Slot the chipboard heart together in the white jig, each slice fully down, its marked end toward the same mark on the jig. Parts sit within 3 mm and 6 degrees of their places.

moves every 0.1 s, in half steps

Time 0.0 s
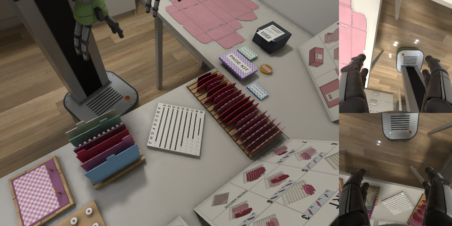C559 R447612383500600500566500575126t518426647i518574647m482574647r482426647e376565407 L500613444500600500434500425126t518574647i518426647m482426647r482574647e436569482

R498498501 L498498501t500499500i500501500m500501500r500499500
R493498492 L501502497500520500500t500494500i500506500m500506500r500494500
R488498479 L506510490500550500500t500488500i500512500m500512500r500488500
R479496464 L509512483500574500500t500488500i500512500m500512500r500488500
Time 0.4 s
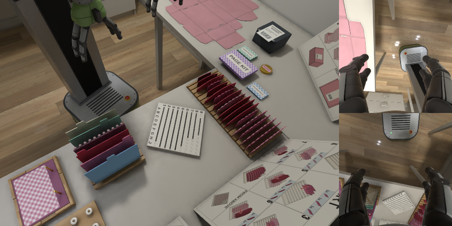C559 R446612380500600500566500575126t518426647i518574647m482574647r482426647e375565407 L501614442500600500418500443114t518565647i518435647m482435647r482565647e437570481

R473494449 L508512482503586501500t500491500i500511500m500511500r500489500
R465492435 L507512484503592501500t500494500i500511500m500511500r500489500
R460490422 L506510487502592499500t500495500i500511500m500511500r500489500
R455490413 L506508487502592499500t500495500i500511500m500511500r500489500
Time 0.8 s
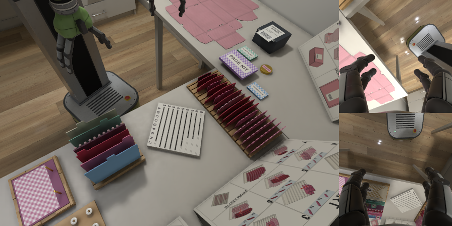C559 R439611365500600501566499575126t518426647i518574647m482574647r482426647e375564406 L503617439500600502400500508093t518557647i518448647m482448647r482552647e441574479

R451488406 L505510488502592499500t500494500i500511500m500511500r500489500
R450488402 L505510488502592499500t500493500i500511500m500511500r500489500
R449488400 L506508490502594499500t500492500i500511500m500511500r500489500
R450488402 L506508490502594499500t500491500i500512500m500512500r500488500
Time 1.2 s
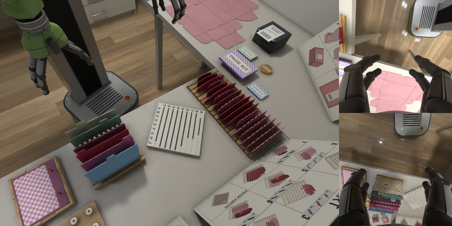C559 R428608344500600501566499575126t518426647i518574647m482574647r482426647e377562401 L505619436503600503429500571072t518548647i518460647m482460647r482540647e443577477

R453488407e515478462 L505508488501592497500t500491500i500512500m500512500r500488500
R459488420e513482462 L505508488501592497500t500491500i500512500m500512500r500488500e501512497
R466490437 L504508491499592498500t500490500i500512500m500512500r500488500
R475492452 L505508493499592498500t500488500i500513500m500513500r500487500
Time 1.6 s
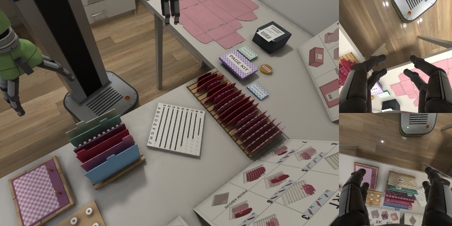C559 R420606327500600501566499575126t518426647i518574647m482574647r482426647e380558392 L506621433505600500491501600046t518537647i518474647m482474647r482526647e443580477

R482494469 L505508493501594497500t500488500i500513500m500513500r500487500
R490496483 L507508492501594497500t500487500i500513500m500513500r500487500
L506508490499594498500t500487500i500506500m500506500r500494500
L506508490499592498500t500487500i500506500m500506500r500494500
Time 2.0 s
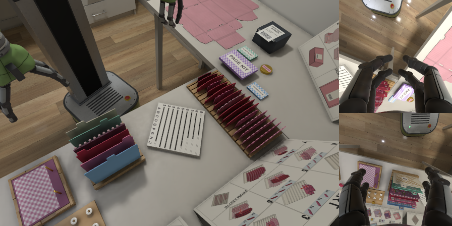C559 R418606324500600500566500575126t518426647i518574647m482574647r482426647e380558389 L508623431505600496557500582018t518521647i518486647m482486647r482514647e444583476

L507508492499592498500t500493499i500503499m500503499r500497499
L507510492499594498500t500491496i500517493m500517493r500483493
L506510490496594498500t500497500i500501500m500501500r500499500
L507508489497592499500t500495498i500507497m500507497r500493497
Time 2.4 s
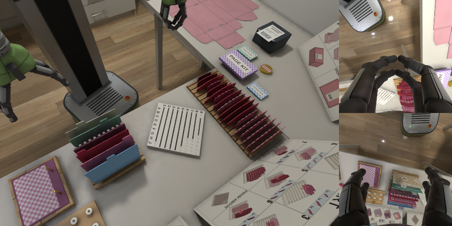C559 R418606324500600500566500575126t518426647i518574647m482574647r482426647e380558389 L509625428502600492597500526001t518512645i518495644m482493645r482507645e447585475

L507510489497592499500t500487495i500515492m500518491r500482491
L508512486497594499500t500500501i500495502m500497501r500503501
L508512486497592499500t500498499i500502499m500505498r500496498
L508512486497584499500t500502502i500492503m500494502r500506502
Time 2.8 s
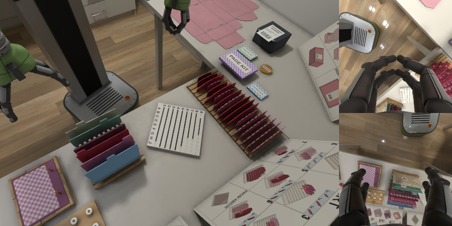C559 R418606324500600500566500575126t518426647i518574647m482574647r482426647e380558389 L511628425496600491591500459000t518509645i518495644m482493645r482507645e451585472

L508512486497574499500m500496501r500504501
L506508490500550500500
L502500496500520500500m500498501r500502501
L498498501
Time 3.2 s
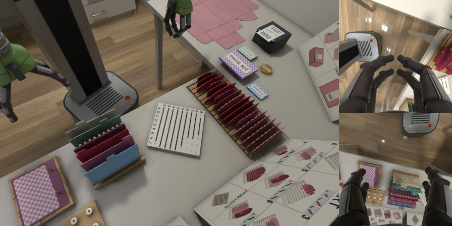C559 R418606324500600500566500575126t518426647i518574647m482574647r482426647e380558390 L513630423493599492575500434005t518511646i518489646m482489646r482511646e455584469

L497498502499500498500
hold
hold
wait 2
L499498503
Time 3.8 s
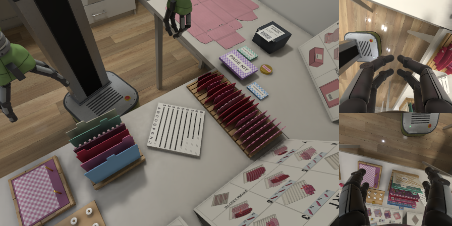C559 R418606324500600500566500575126t518426647i518574647m482574647r482426647e380558389 L513630423493599492575500434005t518511646i518489646m482489647r482511647e454585470

hold
hold
hold
B503502498
B510506493
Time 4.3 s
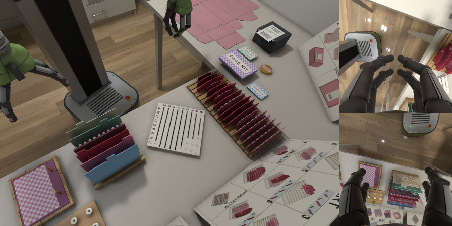C559 R418606324500600500566500575126t518426647i518574647m482574647r482426647e381558389 L513629422494599492575500434005t518511646i518489646m482489647r482511647e455585470

B521512485
B531518478
B540524473
B546527469
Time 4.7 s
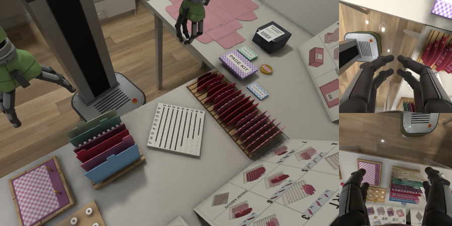C559 R423606319500600500571500571126t518426647i518574647m482574647r482426647e390558387 L523629413494600492571499429005t518511646i518489646m482489647r482511647e469585463

B550529465
B552530463
B552530464
B549527466
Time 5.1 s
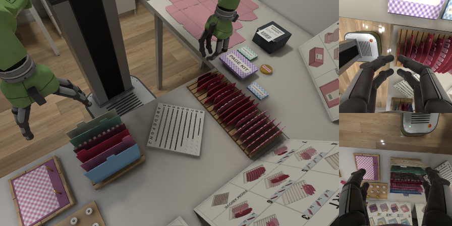C559 R436606309500600500579500562126t518426647i518574647m482574647r482426647e408558381 L546630390492599494562500421005t518511646i518489646m482489647r482511647e494585448

B544525469
B537521474
B528517480
B518511487
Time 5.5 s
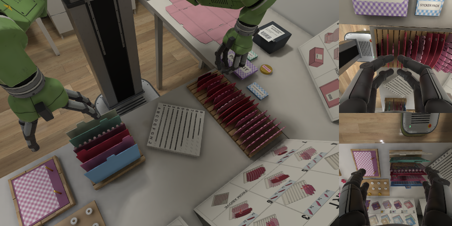C559 R442606302499600500583500556126t518426647i518574647m482574647r482426647e420558376 L558630375491599494556500417005t518511646i518489646m482489647r482511647e511585436

B508505494
hold
hold
hold
